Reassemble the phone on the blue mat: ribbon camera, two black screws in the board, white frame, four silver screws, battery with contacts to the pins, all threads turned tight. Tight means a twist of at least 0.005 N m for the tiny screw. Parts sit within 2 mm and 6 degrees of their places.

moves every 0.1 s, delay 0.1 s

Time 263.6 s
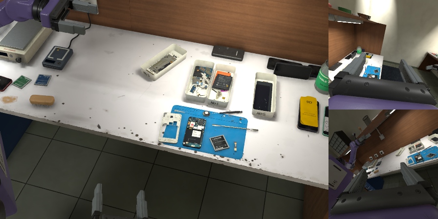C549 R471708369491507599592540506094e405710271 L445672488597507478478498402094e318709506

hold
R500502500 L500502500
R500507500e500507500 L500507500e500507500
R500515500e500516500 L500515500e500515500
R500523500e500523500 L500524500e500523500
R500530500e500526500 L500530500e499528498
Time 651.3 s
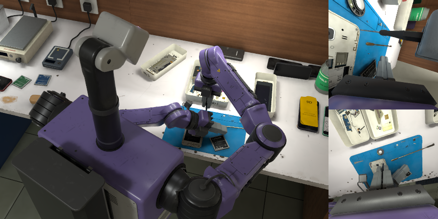C549 R536769492500600500597500474007e568722415 L553784475588547507547412495000e422772475

R501500500500433500500e502488500
R500500500500433500500
R500500500500434500500
R500500500500434500500
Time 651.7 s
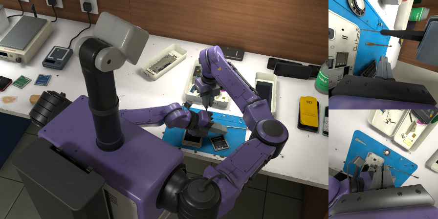C549 R537769492500600500585500552007e568717414 L553785475588547507547412495000e422772475

R501499500500434500500
R501499500500434500500e500490501
R501499501500434500500
R500500501500433500500
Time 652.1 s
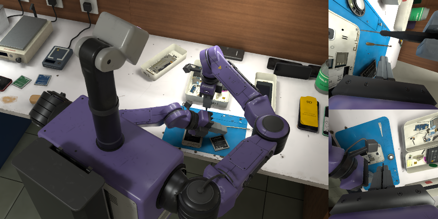C549 R537769492500600500522500598007e569713414 L553784475588547507547412495000e422772475

R499500501499433500500
R499500500499433500500
R499500500500434500500e499493501
R500499500500438501500
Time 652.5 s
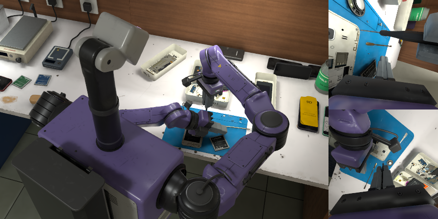C549 R537769493500600500444500583007e568709415 L553784475588547507547412495000e422772475

R500500500500456500500
hold
R499500500500493500500
hold
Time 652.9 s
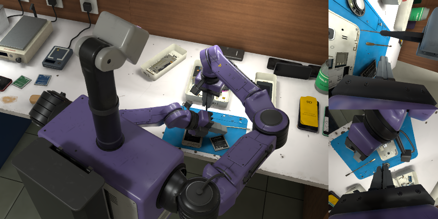C549 R537769493500600500412500548007e568707415 L553784475588547507547412495000e422772475

hold
hold
R500501500500494500500
R500502500500488500500
R500503500500488500500
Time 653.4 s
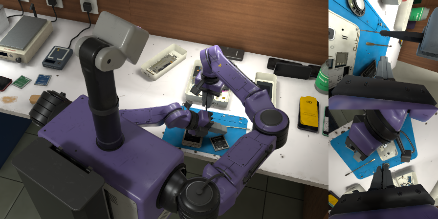C549 R537769493500600500411500546007e568707415 L553784475588547507547412495000e422772475

R500503500
R500503500
R500502500500504500500
R500502500500525500500
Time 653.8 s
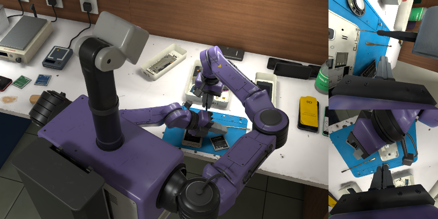C549 R537770493500600500407500536007e568707415 L553784475588547507547412495000e422772475

R500502500500548500500
R501502500500565500500
R501501499500571500500e502513499
R500501499500573500500
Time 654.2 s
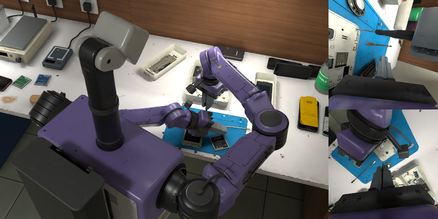C549 R537770493500600500432500573007e568709415 L553784475588547507547412495000e422772475

R500501499500573500500 L500500500
R500501499500573500500
R500501499500572500500
R500501499500572500500e500517499
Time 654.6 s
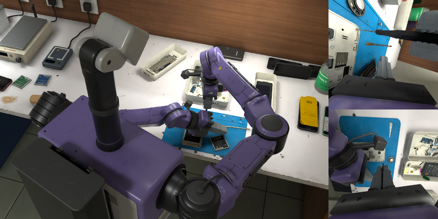C549 R537770492500600500514500599007e568713415 L553784475588547507547412495000e422772475

R499501499500573500500
R499501499500573500500
R499501499500573500500
R499501500500572500500
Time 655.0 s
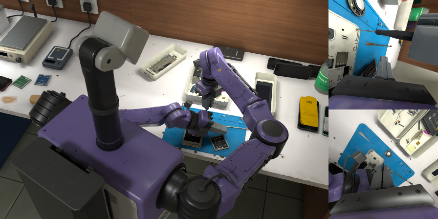C549 R537770492500600500585500552007e568718414 L553784475588547507547412495000e422772475

R499501500500573500500
R499501500500573500500
R499501500500573500500e495519501
R499501501500572500500
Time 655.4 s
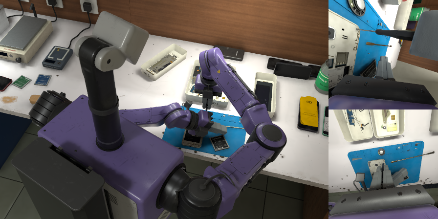C549 R536770492500600500595500467007e568722414 L553784475588547507547412495000e422772475

R499501501500572501500
R500501501500572501500
R500501501500573500500
R500501501500573500500
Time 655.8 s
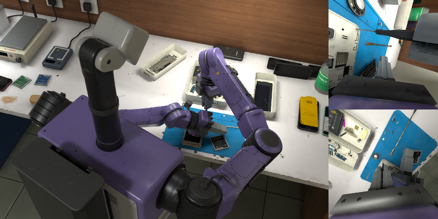C549 R536770492500600500536500407007e566728415 L553784475588547507547412495000e422772475

R500501501500573500500
R500501501500572500500
R500501501500572500500e489519501
R500501501500572500500
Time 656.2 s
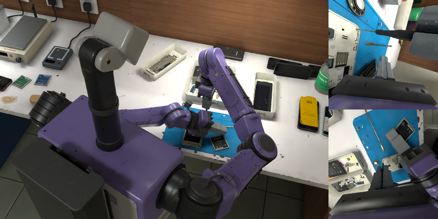C549 R536770492500600500450500413007e563733415 L553784475588547507547412495000e422772475

R500501501500569500500
R500501500500549500500
R500501500
R500501500
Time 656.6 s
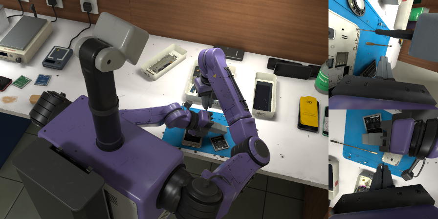C549 R536771493500600500403500476007e560739416 L553784475588547507547412495000e422772475

hold
hold
R500499500
R500497500
